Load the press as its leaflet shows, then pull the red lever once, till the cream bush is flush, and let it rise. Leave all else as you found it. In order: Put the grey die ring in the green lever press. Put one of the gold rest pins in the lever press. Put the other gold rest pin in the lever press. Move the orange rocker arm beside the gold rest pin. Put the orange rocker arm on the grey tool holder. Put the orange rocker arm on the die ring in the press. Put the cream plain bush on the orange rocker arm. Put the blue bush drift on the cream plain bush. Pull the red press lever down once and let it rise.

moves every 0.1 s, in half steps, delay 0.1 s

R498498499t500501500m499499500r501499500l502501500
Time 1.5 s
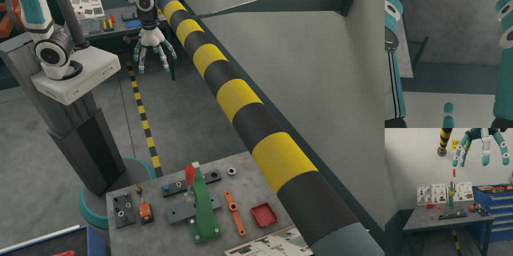C547 R457635483500600500554500584158t500410647i585472647m553573647r447573647l415472647e367524475

Rt500502500m497496501r503496501l504502501
Rt500522506m495494502r508489504l514504504
Rt500522506m495494502r508488504l514504504
Rt500522505m496494501r509488503l514504503
Rt500517502m497495501r509488503l514505503
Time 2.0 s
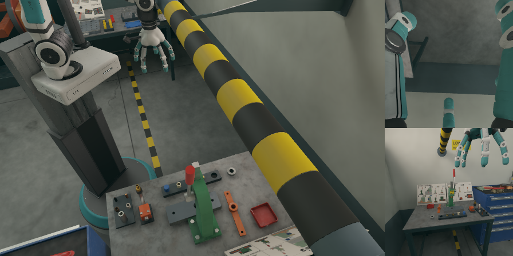C547 R457635483500600500554500584141t500427652i585472647m549567648r453564650l425476650e367524475

Rt500512501m497495501r509488502l514505502
Rt500510500m497495500r509488501l514505501
Rt500507499m497496500r509488501l514505501
Rt500506499m497497500r508489500l514504500
Rt500506498m497496500r506491499l514504499
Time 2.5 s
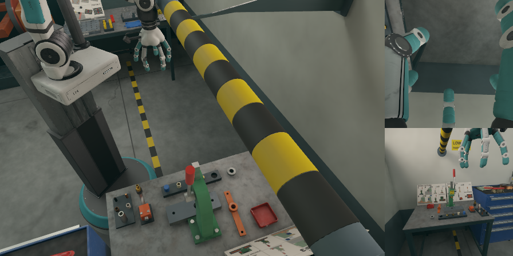C547 R457635483500600500554500584104t500448653i585472647m543559649r468545653l447483653e367524475

Rt500507498l514504499
Rt500507497m497496499r503496498l513505498
Rt500508496m498497499r503496498l513505497
Rt500508496m498497499r503496498l513504497
R496498499m497496499r503496498l513504496
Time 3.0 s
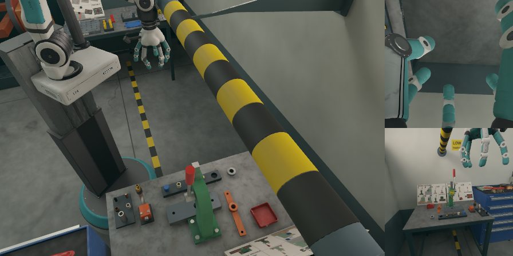C547 R457635483500600500554500584085t500459649i585472647m539554648r474535650l468490650e367524475

R494498498m497496499r503496498l513504495
Rm497496499r503497498l512504495
R497498497m498497499r502497498l512504494
Rl512504494
Rl511504493
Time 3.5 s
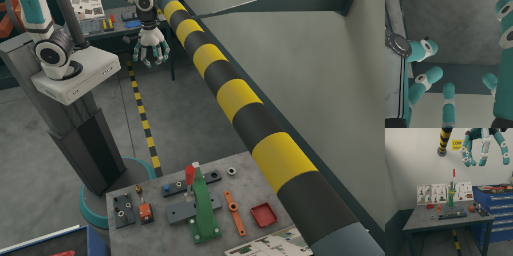C547 R456635483500600500554500584073t500463647i585472647m535548647r478530647l486495643e367524475

Rl511504493
R497506497l511503492e500508500
R497518497l510503492e500520500
R498532499l510503491e500534500
R498542499l509503491e503542500
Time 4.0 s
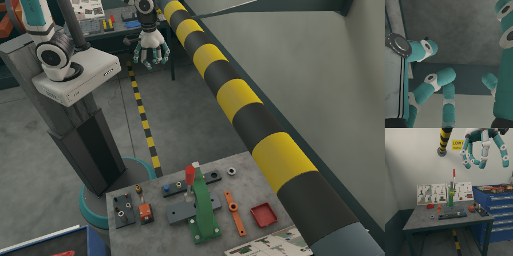C547 R456638483500600500554500584073t500463647i585472647m535548647r478530647l502501632e367526475

R498552499l509503491e504544501
R496550499l508503490e504542501
R496542499l508503490e502540501
R498538499l507502490e500540500
R498538499l507502489e500542500
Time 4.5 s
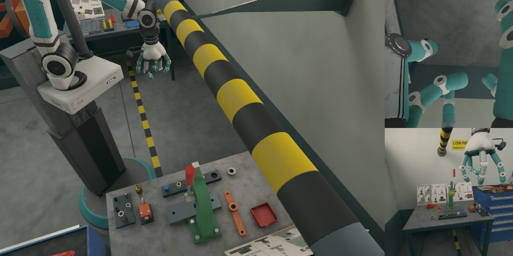C547 R456650483500600500554500584073t500463647i585472647m535548647r478530647l514505619e368537475

R497538497l505502490e500542500
R497538497l503501492e500540500
R497538500l502501494e500540500
R497538500l501500495e500540500
R498540499l500500495e500540500
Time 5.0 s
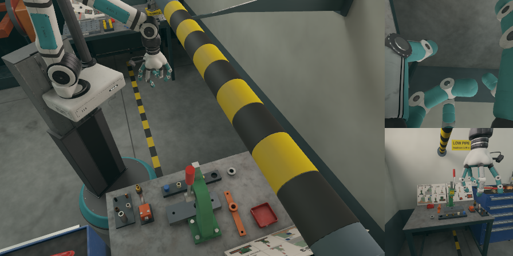C547 R456662483500600500554500584073t500463647i585472647m535548647r478530647l521507605e368549475

R497540497l500500496e500540500
R497536497l500500496e498540499
R498526499l500500496e494540501
R498514499l500500496e494528501
Rl499500496
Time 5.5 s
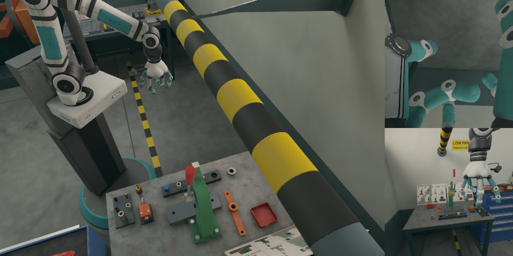C547 R456672483500600500554500584073t500463647i585472647m535548647r478530647l521507599e367560475

Rl499500496
Rl499500496
hold
hold
B499503500
B497510500
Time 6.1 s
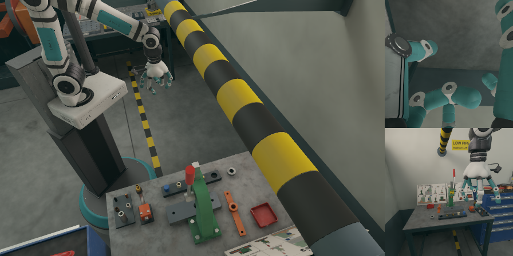C547 R456672483500600500554500584073t500463647i585472647m535548647r478530647l520507593e367561475

B494520500
B492531500
B490538500
B488542500
B488543500
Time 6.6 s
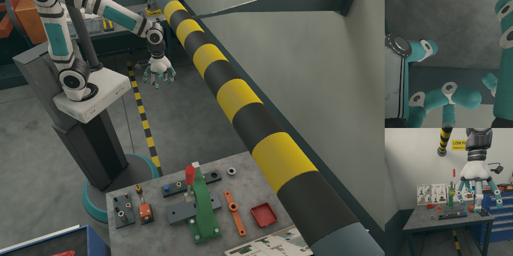C547 R460672495500600500554500584073t500463647i585472647m535548647r478530647l520507593e371561487

B488541500
B490536500
B492528500
B495518500
hold
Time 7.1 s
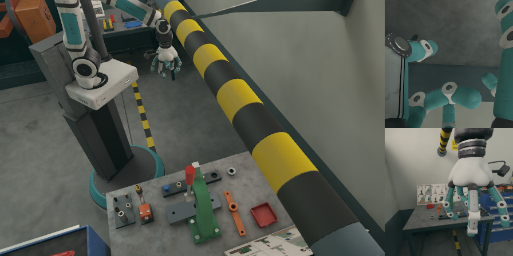C547 R466672516500600500554500584073t500463647i585472647m535548647r478530647l520507593e377561508

hold
R498498496
hold
hold
hold
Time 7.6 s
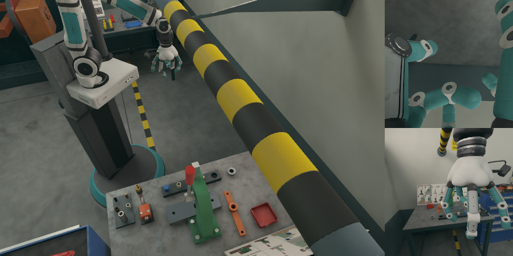C547 R467672517500600500554500584073t500463647i585472647m535548647r478530647l520507593e377561509

hold
hold
R483520480501506506500
R467544462500514513500
R453568448503522518500
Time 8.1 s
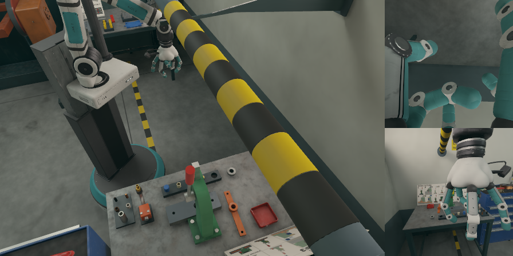C547 R466673516498600500555501583073t500463647i585472647m535548647r478530647l520507593e378561509

R446584442506530521500
R455598444509544518500
R476604454511558512500
R511598465512568502500
R547586472510572491500
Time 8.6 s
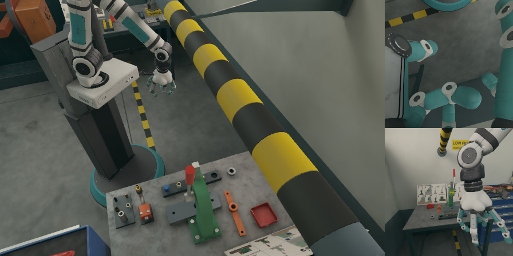C547 R455697503484598511581507559073t500463647i586472647m535548647r478530647l520507593e393564505

R578572472507572482500
R595558470502568478500
R605546465501564477500
R607538459499564476500
R606530453498562475500
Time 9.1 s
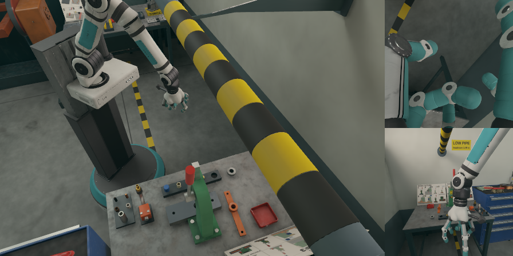C547 R477717495508598521600492497072t500463647i586472647m535548647r478530647l520507593e414573497

R606524450496560473500
R606520445495560472500
R605516442495562472500
R603510435495562472500
R600506433495564472500
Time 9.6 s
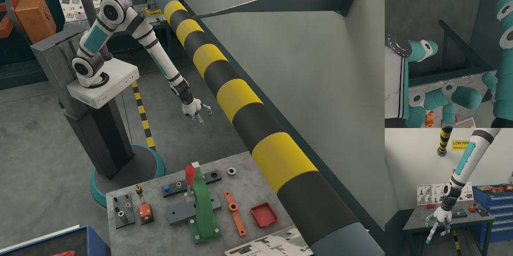C547 R507725480538593504577471443072t500463647i586472647m535548647r478530647l520507593e427583493

R593502432495564472500
R589498434496564471500
R583496431496566471500
R576496431494568469500
R563498433496570468500
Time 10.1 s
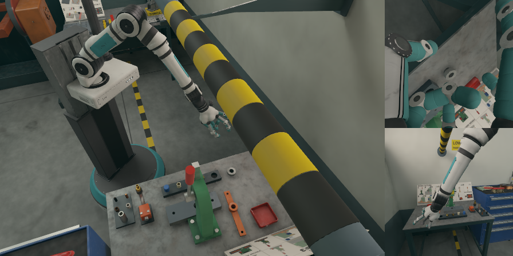C547 R532728460552581473522456413072t500463647i586472647m535548647r478530647l520507593e439596492

R553500440497572469500
R539504447497572469500
R528508453497570469500
R516514462499570470500
R507522470500572472500
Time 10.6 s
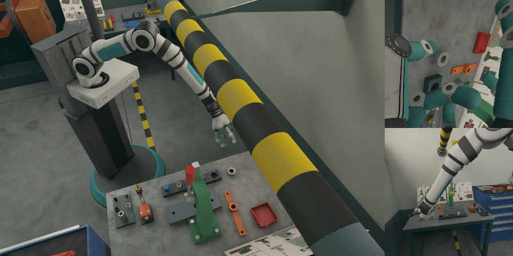C547 R544730443541567438452459423072t500463647i586472647m535548647r478530647l520507593e450614494

R499536470500570474500
R494548466501564477500
R492548462501544483500
R494536461499520492500
R496516473498506496500
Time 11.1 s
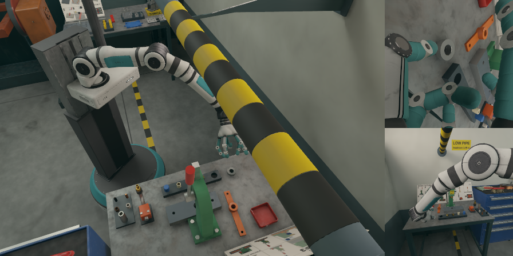C547 R543742432512562423410475465072t500463647i586472647m535548647r478530647l520507593e457638494

hold
hold
hold
hold
hold
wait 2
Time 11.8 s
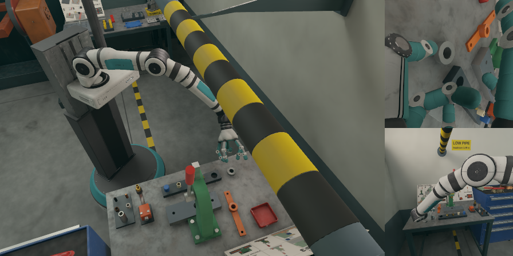C547 R543744429511562422409476468072t500463647i586472647m535548647r478530647l520507593e457642492

hold
R495506491
R491516480
R490522471
R496522468
R500522466500500500500
R500522466
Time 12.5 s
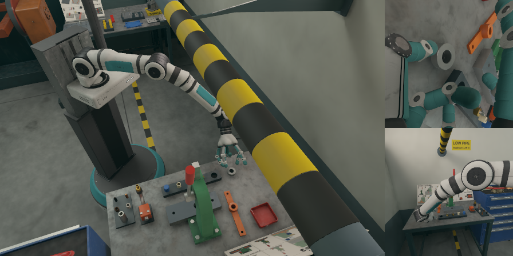C547 R543749423511562422409476468072t500463647i586472647m535548647r478530647l520507593e457647489

R502516473
R500510482
R498504490
hold
hold
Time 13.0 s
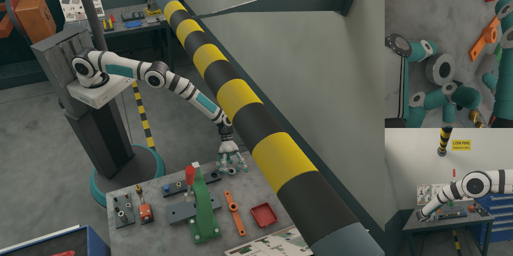C547 R543753417511562422409475468072t500463647i586472647m535548647r478530647l520507593e456655487

hold
Rt500510500r504495500
hold
Rr504494500
Rt500504500r504495500
Rt500504499r504494499
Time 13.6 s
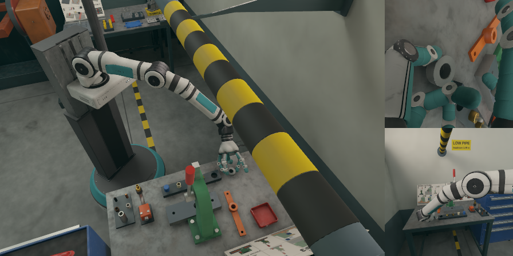C547 R543753417511562422409476468063t500472647i586472647m535548647r481525647l520507593e456655487

Rt500506499r505493499
Rt500507498r506492498
Rt500507497r506491497
Rt500507496r506488495
Rt500507496r505488495
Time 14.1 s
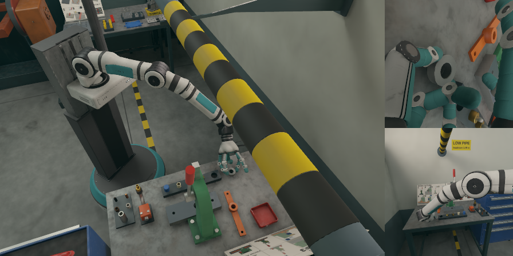C547 R543754417511562422409476468061t500473647i586472647m535548647r484525649l520507593e456655487

hold
hold
R497478500
R496456499
R493438496
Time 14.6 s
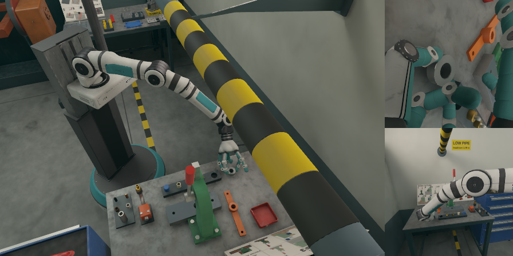C547 R543752417511562422409475468061t500473646i586472647m535548647r483524648l520507593e456653487

R482434493500498500500
R459452481500492500500
R430476468500488500500
R412494458500486500500
R408498454500486500500
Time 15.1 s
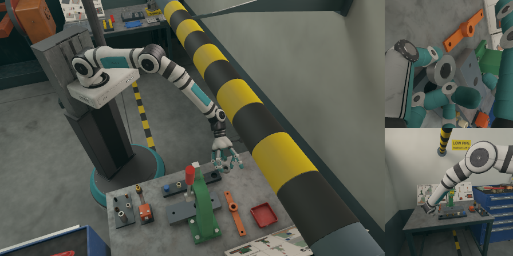C547 R533740412517561423411476461061t500473646i586472647m535548647r483524648l520507593e453632483

R410502449500486500500
R415502442500484500500
R417502437502484501500
R421502432502486501500
R427502429500486500500
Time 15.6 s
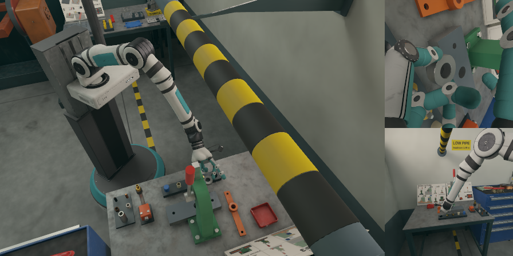C547 R510741396528562427418476448061t500473646i586472647m535548647r483524648l520507593e444618471

R432502425500486500500
R451506425500488500500
R472508427498492499500
R490508443
R499506460500498500500
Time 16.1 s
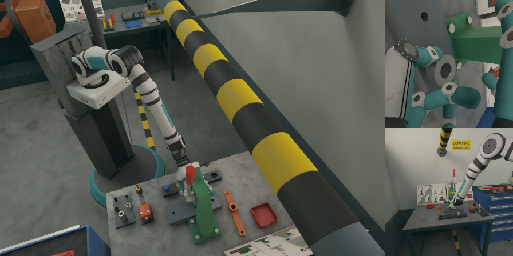C547 R498743376535562430423476440061t500473646i586472647m535548647r483524648l520507593e434618456

R503502481
R499498494
hold
hold
R499502502497500500500
